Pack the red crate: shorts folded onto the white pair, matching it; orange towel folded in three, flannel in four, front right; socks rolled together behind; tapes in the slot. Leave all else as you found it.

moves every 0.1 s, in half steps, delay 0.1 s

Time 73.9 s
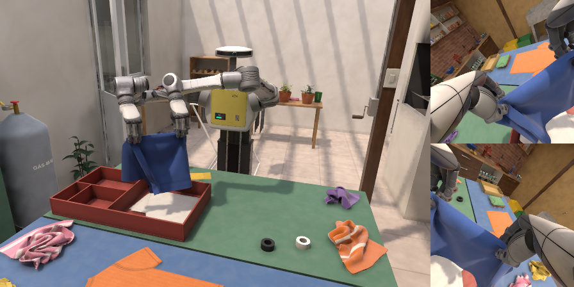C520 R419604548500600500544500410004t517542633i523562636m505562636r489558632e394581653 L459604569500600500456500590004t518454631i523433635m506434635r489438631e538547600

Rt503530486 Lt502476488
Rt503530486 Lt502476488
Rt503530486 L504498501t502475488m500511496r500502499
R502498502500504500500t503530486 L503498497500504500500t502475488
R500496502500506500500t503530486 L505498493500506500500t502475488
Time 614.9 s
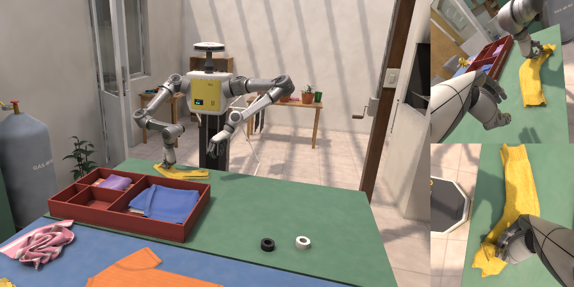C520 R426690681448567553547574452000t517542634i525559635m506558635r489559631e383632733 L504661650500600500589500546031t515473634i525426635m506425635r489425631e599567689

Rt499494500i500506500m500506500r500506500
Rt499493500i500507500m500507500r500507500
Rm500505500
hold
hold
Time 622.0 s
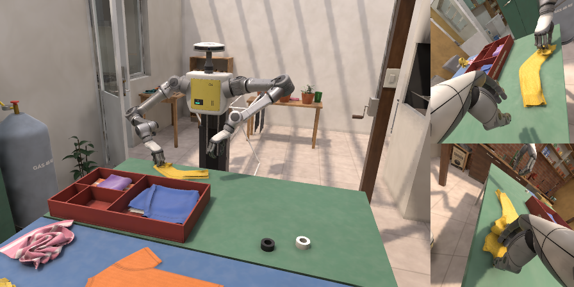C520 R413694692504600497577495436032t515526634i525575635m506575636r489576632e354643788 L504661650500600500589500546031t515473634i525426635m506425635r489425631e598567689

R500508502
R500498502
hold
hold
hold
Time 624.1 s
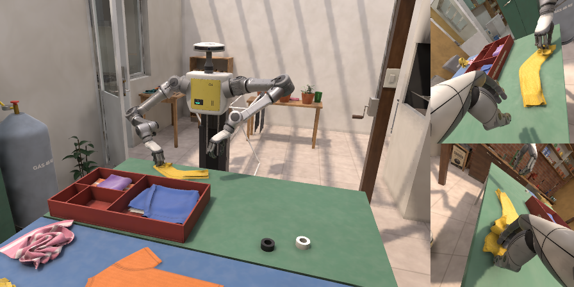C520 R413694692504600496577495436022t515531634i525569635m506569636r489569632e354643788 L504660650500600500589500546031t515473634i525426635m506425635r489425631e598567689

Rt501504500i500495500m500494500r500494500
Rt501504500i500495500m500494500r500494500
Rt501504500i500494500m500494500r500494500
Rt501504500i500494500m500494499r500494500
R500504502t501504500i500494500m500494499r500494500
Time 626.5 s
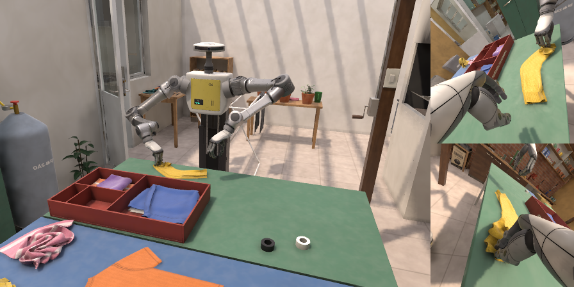C520 R413694692503600497577495436000t517540635i526553635m509554636r489552631e354643788 L504661650500600500589500546031t515473634i525426635m506425635r489425631e598567689

R502484500505500505500t505538482
R504476499506498507500t505538482m496487493
R506472499508498510500t505538482
R507470496511500512500t505538482
R509474494513500514500t505538482
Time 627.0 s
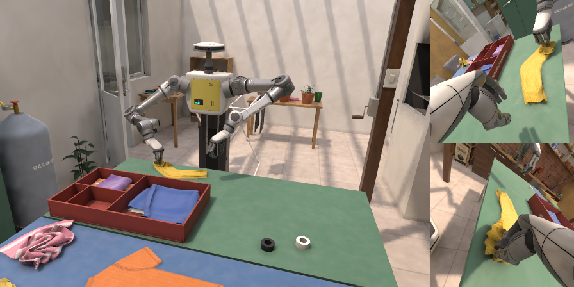C520 R413688691496600504577506437000t517540635i526552635m509554637r489552631e354639781 L504660650500600500589500546031t515473634i525426635m506425635r489425631e598567689

R509480494513500514500t505538482
R509484494514500516500t505538482
R511486494514500519500t505538482
R514486491517500521500t505538482
R516488488517500521500t505538482
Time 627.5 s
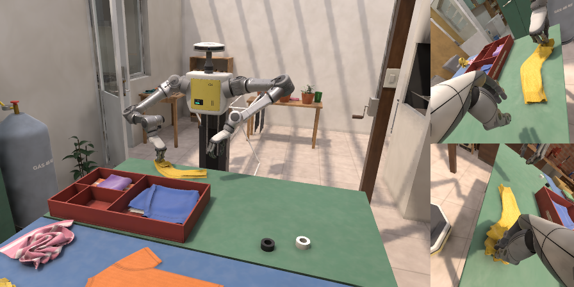C520 R416685690480596517574526439000t517541635i526552635m509554637r489552631e357635767 L504661650500600500589500546031t515473634i525426635m506425635r489425631e598567689

R516492486517500521500t505538482
R516494488517500521500t505537482
R518496490516500519500t505537482
R518500490516500519500t505537482
R518504488514500519500t505537482
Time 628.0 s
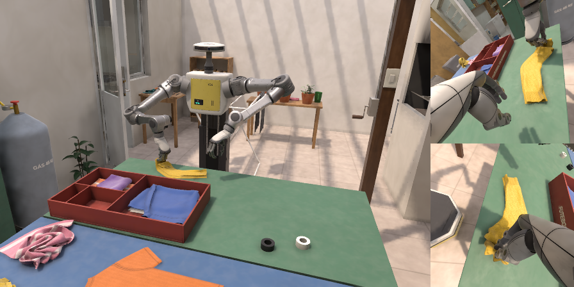C520 R419683687463587532567549445000t517541635i526552635m509554637r489552631e365632750 L504661650500600500589500546031t515473634i525426635m506425635r489425631e598567689

R517504486514498519500t505537482
R517506486516500519500t505537482
R517506486517500521500t505537482
R518508488515500521500t505537482
R520512488514498519500t505537482
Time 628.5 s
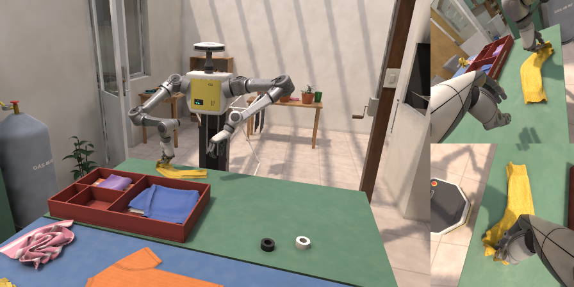C520 R424685683448573544556569454000t517541635i526552635m509555637r489552631e377630736 L504661649500600500589500546031t515473634i525426635m506425635r489425631e599567689

R516514490514498516500t505537482
R512512491511500514500t505537482e539484463
R509510494506500511500t505537482e528480469
R507506496504500507500t505537482e520482477
R502502500t505537482e510490488
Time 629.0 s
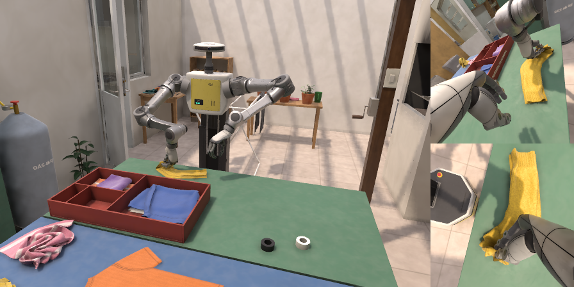C520 R427688681439561551547579461000t517541635i526552635m509555637r489552631e386626728 L504661649500600500589500546031t515473634i525426635m506425635r489425631e599567689

Rt505537482
Rt505537482
Rt505537482
Rt505537482
Rt505537482
Rt505537482
Rt505537482
Rt505537482
Rt505537482
R502500500t505537482
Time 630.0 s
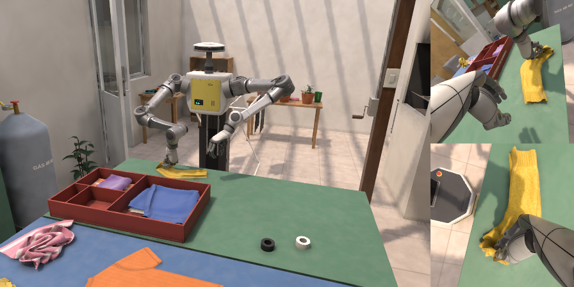C520 R427688681439561551547579461000t517541635i526552635m509555637r489552631e386626727 L504661650500600500589500546031t515473634i525426635m506425635r489425631e599567689

R503500497t505537482
R505500497500500502500t505537482
R507502496t505537482
R509502494502500502500t505537482
R509502494t505537482
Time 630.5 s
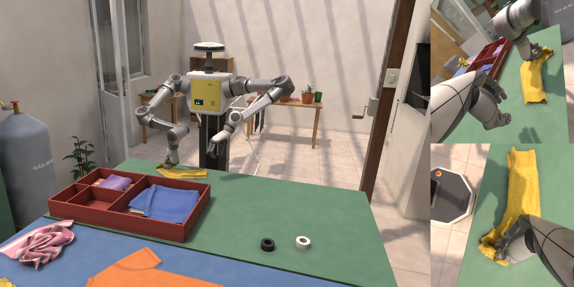C520 R429689679439560551547580462000t517541635i526552635m509555637r489552631e389626725 L504661650500600500589500546031t515473634i525426635m506425635r489425631e599567689

R509502494500500502500t505537482
R507500496t505537482
R503500497t505537482
R502500500t505537482
Rt505537482
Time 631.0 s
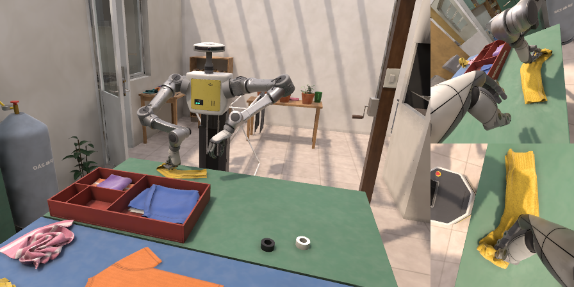C520 R430689677438559552546581462000t517541635i526552635m509555637r489552631e392626724 L504661650500600500589500546031t515473634i525426635m506425635r489425631e599567689

Rt505537482
Rt505537482
Rt505537482
Rt505536483i494482491m496487493
Rt503525490i496490495m497493495r500503501
R498496502500500502500t501511497i498498499m499499498r500504500
Rt500499499i499505499m501506499r500508500
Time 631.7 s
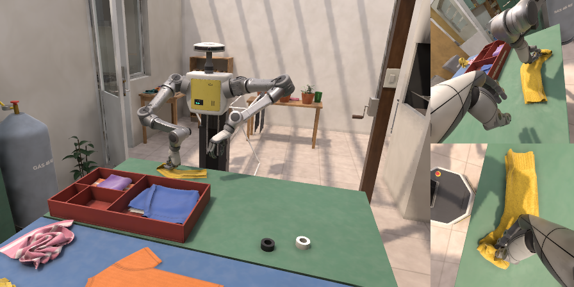C520 R430689677438559552545581462000t517543635i525556636m506555636r489554631e392626724 L504661650500600500589500546031t515473634i525426635m506425635r489425631e599567689

Rt500501500i500502499m500503499r500504500
R499496504t500497500i499505499m500506500r500506500
R499494504t500499500i500503500m500503500r500502500
Rt499495500i500505500m500505500r500505500
Rt499494500i500505500m500505500r500506500
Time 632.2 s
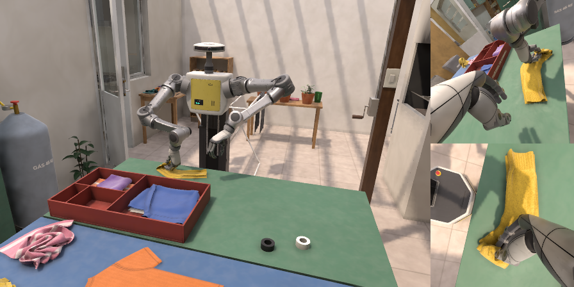C520 R430689677438559552545581462006t517540635i525562635m506562635r489561631e392625724 L504661650500600500589500546031t515473634i525426635m506425635r489425631e599567689

Rt499495500m500504500r500505500
Rt500498500i500502500
hold
hold
R502496500
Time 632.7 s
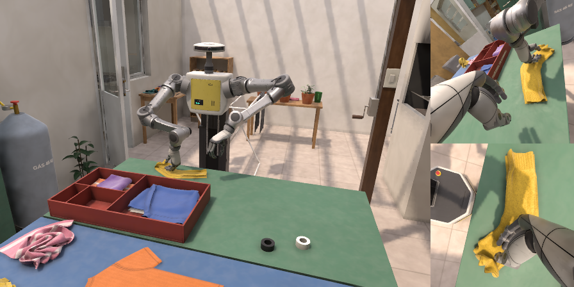C520 R430689677438559552545581462014t516535635i525566635m507566635r489566631e392625724 L504661650500600500589500546031t515473634i525426635m506425635r489425631e599567689

R503496497t500499500
R507496496
R509496494500500498500i500501500m500501500r500501500
R512494491497500497500
R514492491t500499500i500501500m500501500r500501500
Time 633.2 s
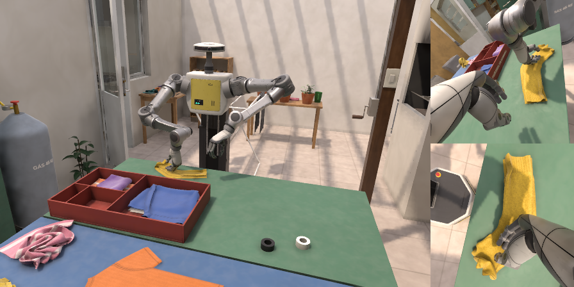C520 R433688675438560551546580462016t516535635i525567635m507567635r489567631e394625722 L504661650500600500589500546031t515473634i525426635m506425635r489425631e599567689

R512494491498500498500
R511496494i500501500m500501500r500501500
R507496494500500498500
R505496497
R502496500498500498500
